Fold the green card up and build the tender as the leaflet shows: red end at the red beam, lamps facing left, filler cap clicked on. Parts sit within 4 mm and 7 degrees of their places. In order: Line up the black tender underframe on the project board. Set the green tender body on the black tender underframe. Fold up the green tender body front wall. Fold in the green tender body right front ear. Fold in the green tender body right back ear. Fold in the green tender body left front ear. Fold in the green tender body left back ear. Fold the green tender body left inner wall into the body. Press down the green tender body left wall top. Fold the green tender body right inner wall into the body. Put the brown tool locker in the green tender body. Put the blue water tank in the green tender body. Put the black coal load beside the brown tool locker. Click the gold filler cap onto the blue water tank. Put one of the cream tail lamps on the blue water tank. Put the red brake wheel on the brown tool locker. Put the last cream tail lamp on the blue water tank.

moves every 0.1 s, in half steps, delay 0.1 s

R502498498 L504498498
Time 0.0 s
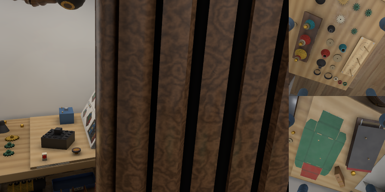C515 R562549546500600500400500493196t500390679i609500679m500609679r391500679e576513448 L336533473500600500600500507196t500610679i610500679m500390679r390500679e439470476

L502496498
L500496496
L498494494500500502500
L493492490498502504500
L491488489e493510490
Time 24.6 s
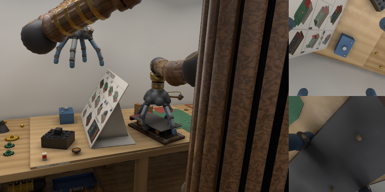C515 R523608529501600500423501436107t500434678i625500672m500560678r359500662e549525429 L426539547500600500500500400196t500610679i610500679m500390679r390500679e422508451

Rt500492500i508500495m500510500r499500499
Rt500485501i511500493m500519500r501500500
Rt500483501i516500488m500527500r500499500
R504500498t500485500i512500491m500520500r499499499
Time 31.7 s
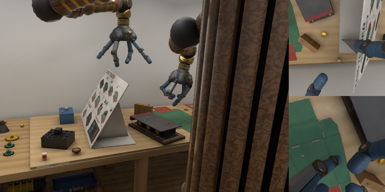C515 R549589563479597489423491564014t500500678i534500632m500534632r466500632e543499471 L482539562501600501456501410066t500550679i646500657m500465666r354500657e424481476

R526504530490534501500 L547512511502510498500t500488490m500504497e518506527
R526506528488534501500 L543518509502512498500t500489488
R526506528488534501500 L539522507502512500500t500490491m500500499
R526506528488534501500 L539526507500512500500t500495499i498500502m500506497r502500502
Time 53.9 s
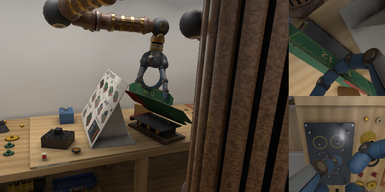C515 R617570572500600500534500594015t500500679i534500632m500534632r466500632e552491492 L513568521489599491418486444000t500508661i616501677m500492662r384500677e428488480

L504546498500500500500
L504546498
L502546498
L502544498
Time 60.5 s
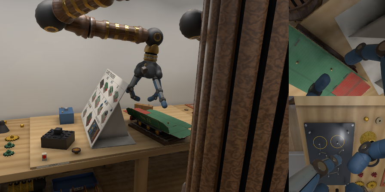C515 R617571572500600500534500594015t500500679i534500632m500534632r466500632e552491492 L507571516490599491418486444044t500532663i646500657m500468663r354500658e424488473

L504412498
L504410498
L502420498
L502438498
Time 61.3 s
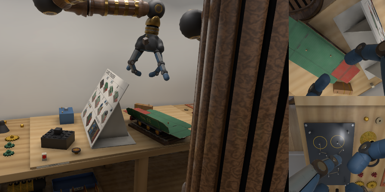C515 R617571572500600500534500594015t500500679i534500632m500534632r466500632e552491492 L507547516490599491418486444044t500532663i646500657m500468663r354500658e422476475

hold
L502498498500500502500t500503503i498500502m500497503r501500501
Lt500520513i490500508m500480513r510500508
Lt500546518i477500515m500452519r522500515
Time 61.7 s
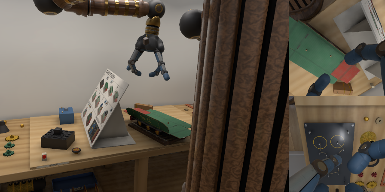C515 R617570572500600500534500594015t500500679i534500632m500534632r466500632e552491492 L507547516489599491419486444048t500534665i645500658m500467665r355500658e422475476

Lt500561513i469500518m500436514r531500518
Lt500555503i474500513m500443503r527500513
Lt500535497i484500507m500465496
hold
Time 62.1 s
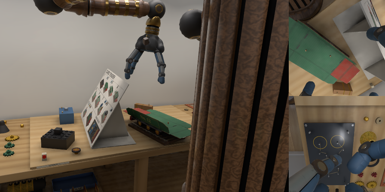C515 R617571572500600500534500594015t500500679i534500632m500534632r466500632e552491492 L507547516489599491419486444189t500605680i612500678m500396680r388500678e422475475

hold
Lt500503500
Lt500501500m500499500
Rt500487506i503500512m500504511r497500512 Lt500499500
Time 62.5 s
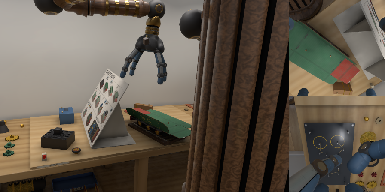C515 R617571572500600500534500594015t500500679i534500632m500534632r466500632e552491492 L507547516489599491419486444196t500611679i610500678m500391679r390500678e422475476

Rt500452512i521500535m500521534r479500535
Rt500423509i552500546m500553546r448500546
Rt500414496i566500533m500566533r434499533
Rt500435488i550500513m500550513r450499513
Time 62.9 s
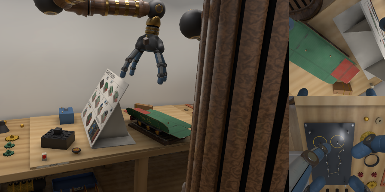C515 R617571572500600500534500594108t500440691i567500675m500568675r433501675e552491492 L507547516489599491419486444196t500609679i610500678m500390679r390500678e422475475

Ri528500500m500528500r472500500
Ri512500499m500512499r488500499
Ri506500499r494500499
Rt500498500
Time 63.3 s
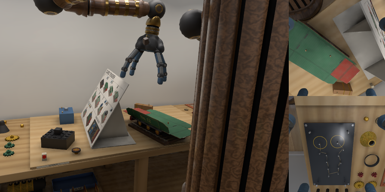C515 R617571572500600500534500594196t500391679i609500679m500610679r391500679e552491492 L507547516489599491419486444196t500609679i610500678m500390679r390500678e422475475

Rt500499500
hold
Rt500501500e499480508
Re495454516
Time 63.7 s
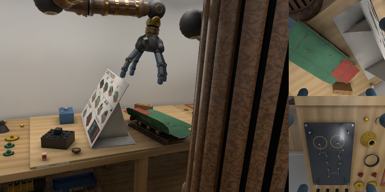C515 R618571572500600500534500594196t500390679i610500679m500610679r391500679e551489493 L507547516489599491419486444196t500609679i610500678m500390679r390500678e422475475

Re495442520
Re497438520
Re499440518
Re503444520
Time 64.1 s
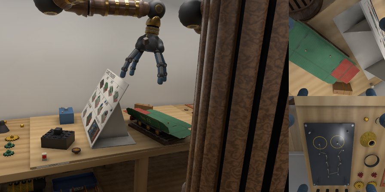C515 R617571572499600500534500594196t500390679i610500679m500610679r391500679e550476496 L507547516489599491419486444196t500609679i610500678m500390679r390500678e422475475

Re505444520
Re510444521
Re512442521
Re516444523
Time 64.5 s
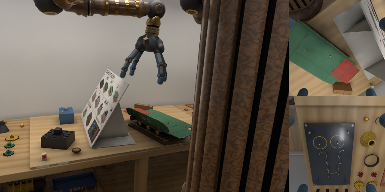C515 R617571572499600500534500594196t500390679i610500679m500610679r391500679e552462501 L507547516489599491419486444196t500609679i610500678m500390679r390500678e422476475

Re516448521 Le500500500
Re517448519
Re522450521 Le500496502
Re526450524
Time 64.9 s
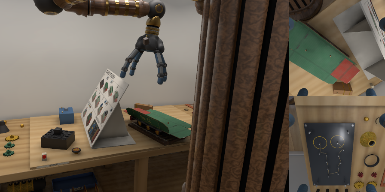C515 R618571572499600500534500594196t500390679i610500679m500610679r391500679e556450505 L507547516489599491419486444196t500609679i610500678m500390679r390500678e422475476

Re526454522
Re528454520
Re529456520
R492500497502502498500t500502501i497500501m500497501r503500501e517474511 L509492491498504498500t500498500i496500501m500503501r504500501
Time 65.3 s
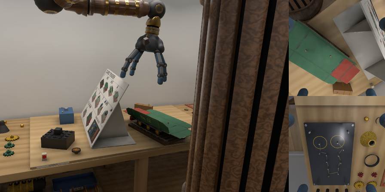C515 R618571572499600500534500594196t500390679i610500679m500610679r391500679e562439509 L507547516489599491419486444196t500609679i610500678m500390679r390500678e422475476

R473508494502508498500t500508503i487500504m500487504r513500504e491496491 L521484480493512492500t500493502i489500503m500511503r512500503
R451516491504516496500t500502500i497500501m500497501r503500501e470518474 L528478468489518489500t500498501i496500502m500504502r505500502
R431524487506522496500t500508502i488500503m500488503r512500503e455524457 L533474462485524487500t500500499i501500499m500499499r498500499
R417530486508526495500t500514503i480500504m500479504r521500504e450534451 L539474457485526487500
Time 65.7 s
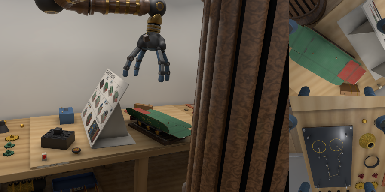C515 R607574571502600503544497590187t500396681i602500681m500602682r398500681e556439503 L512543510494599485411488456191t500606680i605500680m500396681r396500680e422475476

R413534484508528493500t500499499i502500499m500503499r498500499e450538447 L543478457485526485500t500501499r496500499
R411532486508528493500t500492497i512500496m500512496r488500496e450538441 L543488457485524485500t500501500
R411532484508528495500e454542441 L541502459487522485500i501500500
R413532484510528495500e458544441 L534522466489520487500
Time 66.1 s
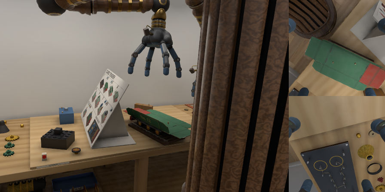C515 R587582568508599507562490577191t500394680i604500680m500605680r396500680e545447490 L521541500501597475403495475195t500607679i607500679m500393679r392500679e425478479

R417532486510528495500e471530456 L528546472491514491500
R425526487508524497500e480522467 L521566478494508494500
R443520490506518498500e484524473 L515582485498506496500
R466512494504510500500e491520485 L511590489
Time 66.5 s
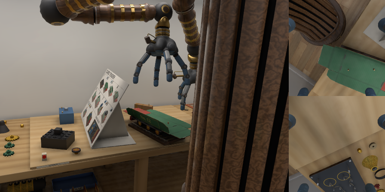C515 R572587566513599510574484565195t500393679i607500679m500607679r393500679e539452481 L525552496504595470402498483195t500607679i608500679m500393679r392500679e427488478

R488504497e498510496 L509590491500500498500
Re502500504 L508576493
L506560496
L504536496
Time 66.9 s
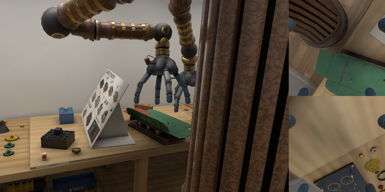C515 R569589566513598511576483563195t500393679i607500679m500607679r393500679e539452480 L527572494505595469401500484195t500607679i608500679m500393679r392500679e429498475

L502514496
hold
L504498498
L504498500500502500500
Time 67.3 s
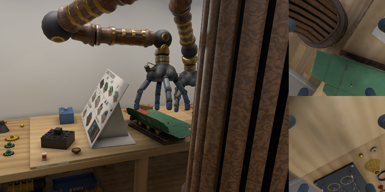C515 R569589566513599511576483563195t500393679i607500679m500607679r393500679e539452480 L527574494505595469401500483195t500607679i608500679m500393679r392500679e429499474

hold
L502498498
R502498498 L502508498
L502526498
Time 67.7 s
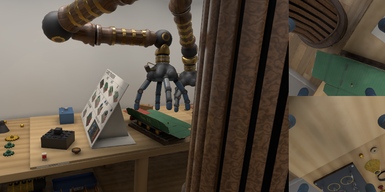C515 R569589566513599511576483563195t500393679i607500679m500607679r393500679e539452480 L527574494505595469401500484195t500607679i608500679m500393679r392500679e429499475

R502508498e498524498 L502540496
R502528498e493550490 L502548496e502510494
R502548498502502500500e495566492 L502548498e505520492
R500560498e499582492 L502542500
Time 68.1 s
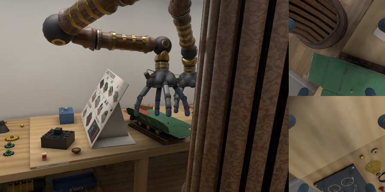C515 R569593566513599511576483563195t500393679i607500679m500607679r393500679e538460479 L527584494505595469401500484195t500607679i608500679m500393679r392500679e430503473

R498558494500500500500e499578484 L502534500
R493542490e501552490 L502524498
R489514487 L502514496
R489482489 L502506496
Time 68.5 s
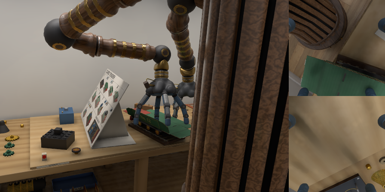C515 R567603565514598511576483562195t500393679i607500679m500607679r393500679e537471476 L527590494505595470401500484195t500607679i608500679m500393679r393500679e431505472

R493466488
R491460491
R489460489e491474485 Lr500501500
R487460487t500497499e491474483
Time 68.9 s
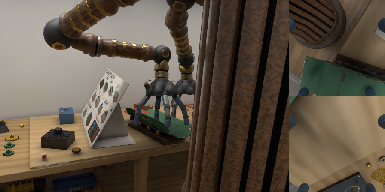C515 R565597563514598511576482562192t500396680i607500679m500607679r393500679e535465472 L527591494505596471401500484195t500607679i608500679m500393679r393500679e431506472

R483464483t500495498e493476484 L502502498
R476468478t500493498e490480477
R472474474t500489497e490484475 Lr499499499
R468478470t500485496e490488473
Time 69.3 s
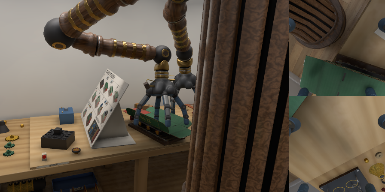C515 R562590560514598512576481562184t500404682i607500679m500607679r393500679e533461467 L527591494505596471401500484195t500607679i608500679m500393679r394502679e431506472

R462482469t500480494e492484476
R460494467t500476493e492494472 Lr498498500e504496504
R459504465t500475492e490504471 Lr499498500
R470508470t500487495
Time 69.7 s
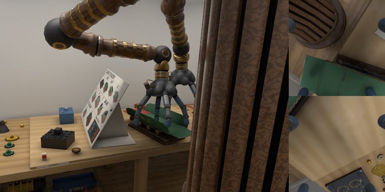C515 R554586554513599511576483562196t500389678i607500679m500607679r393500679e531458461 L527591494505596471401500484195t500607679i608500679m500393679r393500679e431506472

R472508474t500492496
R478512479t500495497 Lr499500500
R491506489t500499499
R510490503t500498499 Lr499500500
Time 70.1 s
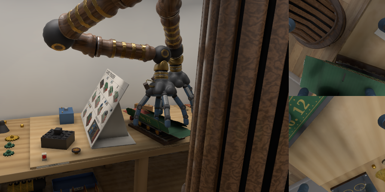C515 R549588550513599511576483562196t500387676i607500679m500607679r393500679e530459457 L527591494505596471401500484195t500607679i608500679m500393679r393500679e431506472

R525472516t500498499
R534458526t500501500e505480520
R534454526t500502501e508470526 L502494498r499500500
R529454520t500503502 L502482498
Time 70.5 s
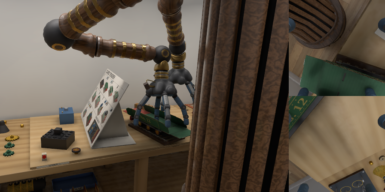C515 R555580555513599511576483562196t500387676i607500679m500607679r393500679e531453461 L527590494505595470401500484195t500607679i608500679m500393679r392500679e431506472

R521466513t500505502 L502478498
R508482503t500505502 L502484498r501500500
hold
hold
